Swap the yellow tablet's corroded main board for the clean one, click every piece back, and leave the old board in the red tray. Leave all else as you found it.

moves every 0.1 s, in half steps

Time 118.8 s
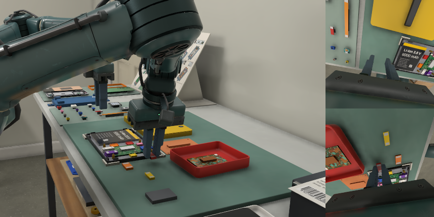C514 R493576448488597523409499458011e498501364 L458567511500600500542500409032e391515547

R463482570e492482568
R457494581e490488583
R456498579e489494582
R462502568e488500569
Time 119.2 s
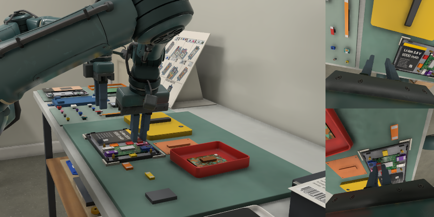C514 R484573464488597523409499458011e497499380 L458567512500600500542500409032e391515547

R474508549503502501500e491504549
R484512530
R494510511
R499508503
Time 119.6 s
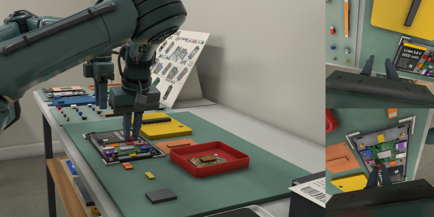C514 R480575472488596524409499459011e495499388 L458567511500600500542500409032e391515547

hold
hold
hold
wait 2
R500506500
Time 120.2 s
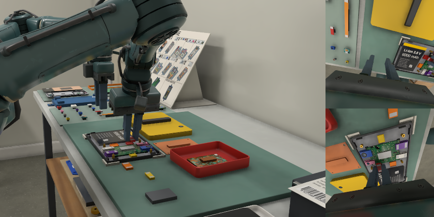C514 R480576472488596524409499459011e495500388 L458567511500600500542500409032e391515547

R498512501
R498514501
R500512500
R500518500
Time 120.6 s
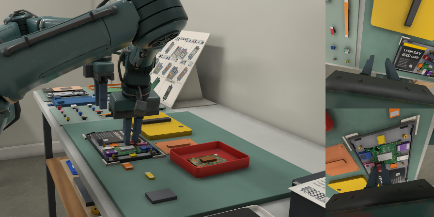C514 R480578472488596524409499459011e496501389 L458567511500600500542500409032e391515547

R499526498
R499528498
R499528498
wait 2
R500514500
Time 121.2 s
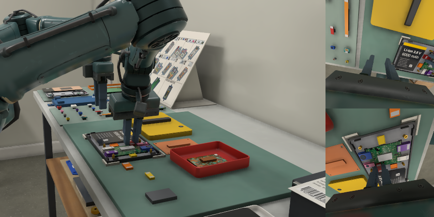C514 R480578472488596525409500459011e496501388 L457567511500600500542500409032e391515547

R500502500500500500500
R500500500
R500500500500500500510
hold
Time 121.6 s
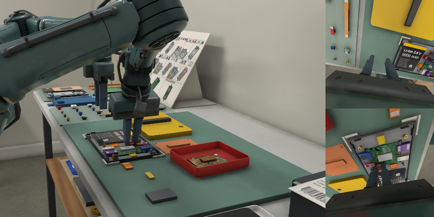C514 R480578472488596525409499459015e496501388 L458567511500600500542500409032e391515547

hold
hold
R500498500
R500486500
R500472494
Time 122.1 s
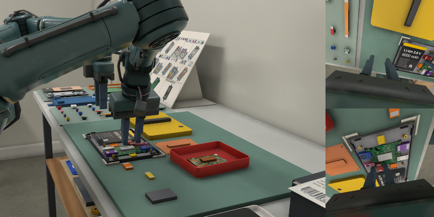C514 R480577472488596525409499459021e496501388 L458567511500600500542500409032e391515547

R502470467500500500503
R502480435
R504490411e504480417
R505498402498500501500
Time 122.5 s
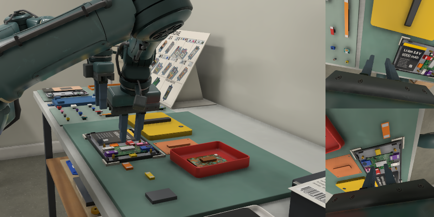C514 R481573459489596525409500459024e496497375 L458567511500600500542500409032e391515547

R504502406
R503506415
R502514444
R502522471498498501500
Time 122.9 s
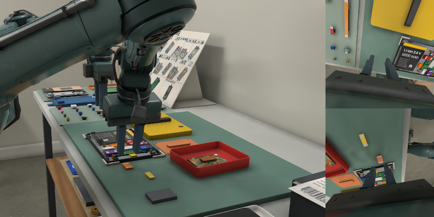C514 R481574443488596524409499459024e496497358 L458567511500600500542500409032e391515547

R500516489
hold
R500500500
hold
hold
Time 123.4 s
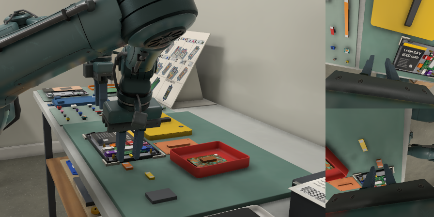C514 R481576441488596524409499458024e497498358 L458567511500600500542500409032e391515547

hold
R499514498
R499526498
R499522498
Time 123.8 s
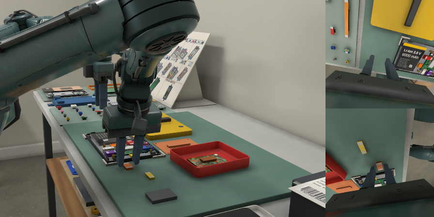C514 R481580440488596523409499458024e497499358 L458567511500600500542500409032e391515547

R500512500
hold
hold
R500500500499500498476
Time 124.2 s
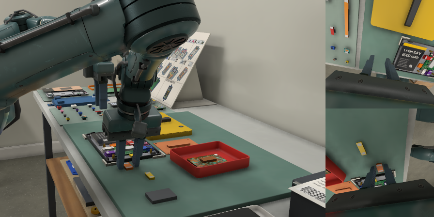C514 R481581440488596524409499458024e498500359 L458567511500600500542500409032e391515547

hold
hold
hold
R500498500
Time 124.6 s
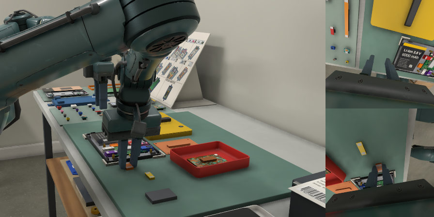C514 R481581440489597523409500458014e497499359 L458567511500600500542500409032e391515547

R500486500
R500474504e493484498
R491468527e493480522
R482470552e495482549
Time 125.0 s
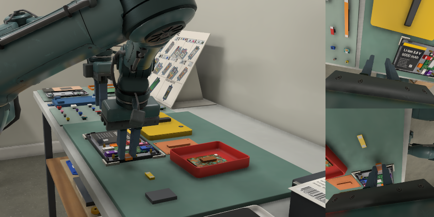C514 R480575444489597523409500458014e496497360 L458567511500600500542500409032e391515547

R473482573e495486575
R467494586e494492588
R466500584501500502500e491498587
R471502576
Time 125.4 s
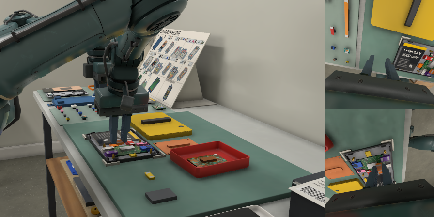C514 R473574462488597523409498458014e495495378 L458567512500600500542500409032e391515547

R480506553
R488512530
R496512512
R499508503
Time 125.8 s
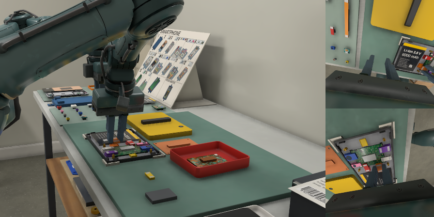C514 R471576468488597523409499458014e494496387 L458567511500600500542500409032e391515547

hold
hold
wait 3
R500506500
R502512499
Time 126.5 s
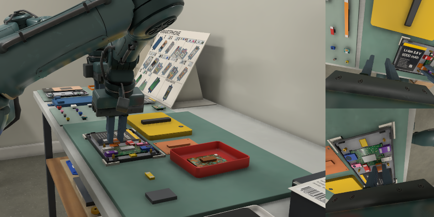C514 R471576468488597523409499458014e494496387 L458567511500600500542500409032e391515547

R499514498
R499512498
R500520500
R500526500
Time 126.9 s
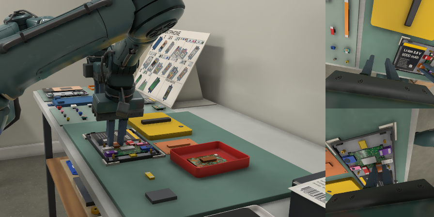C514 R471578467488596523409499458014e494497387 L458567511500600500542500409032e391515547

R500528500
hold
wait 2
R500514500
R500504500500500500500
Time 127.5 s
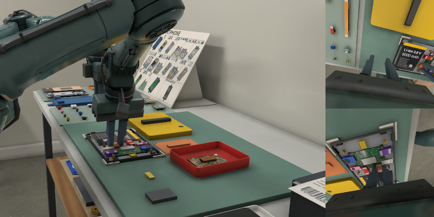C514 R471579467488596524409499458014e495498387 L457567511500600500542500409032e391515547

R500502500
R500500500500500500510
hold
hold
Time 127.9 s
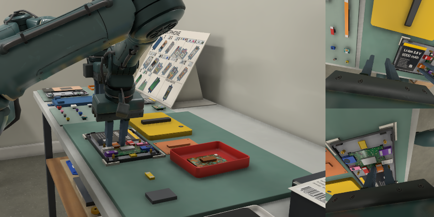C514 R471579467488596524409499458024e495498387 L458567512500600500542500409032e391515547

hold
R502498499
R502486499
R503474497
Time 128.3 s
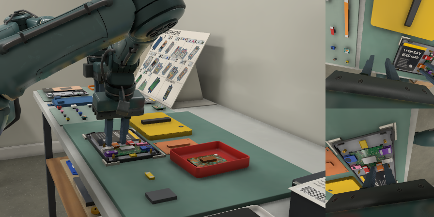C514 R471577467488596524409499458024e495497387 L458567511500600500542500409032e391515547

R515474473495502498500
R532480445489500494500
R546490424484500493500e501482448
R551498416483500494495e500486444
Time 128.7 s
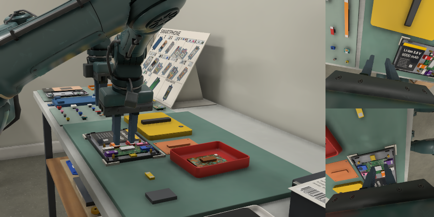C514 R477573457492598517409499458024e495494378 L458567511500600500542500409032e391515547

R553502411482500492500e501490442
R553504411482500492500e499494442
R549504417482500492500e497494449
R543506428484500493500e497498458
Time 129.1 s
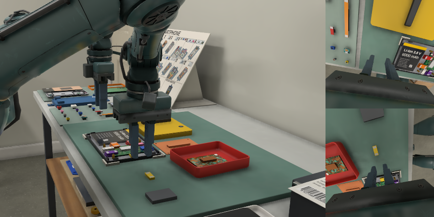C514 R490574436498600503409499458019e494492366 L458567511500600500542500409032e391515547

R528514450490500495500
R516520475
R505514492497500499500
hold
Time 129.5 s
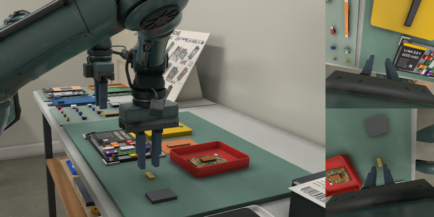C514 R493577431499600500409499459019e495493362 L458567511500600500542500409032e391515547

hold
hold
hold
R498512501
R497524499
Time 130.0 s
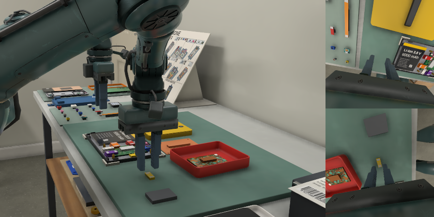C514 R492579431499600500409499459019e495493362 L458567511500600500542500409032e391515547

R497522499500498500500
R499512498
R500504500
hold
R500500500500500500481
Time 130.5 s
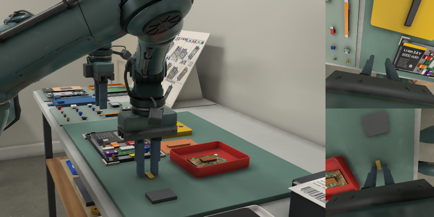C514 R492581431499600500409499458019e496495363 L458567511500600500542500409032e391515547

hold
R500500500
hold
hold
hold
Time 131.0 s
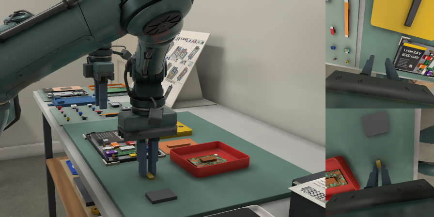C514 R492581431499600500409499458010e496495363 L458567511500600500542500409032e391515547

R500498500
R500486500
R498474505
R489468526
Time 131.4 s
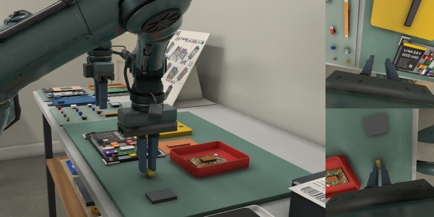C514 R492578431499600500409499458009e495494363 L458567511500600500542500409032e391515547

R479470551
R471482574e493486569
R466494584e490492585
R466500584e490500583
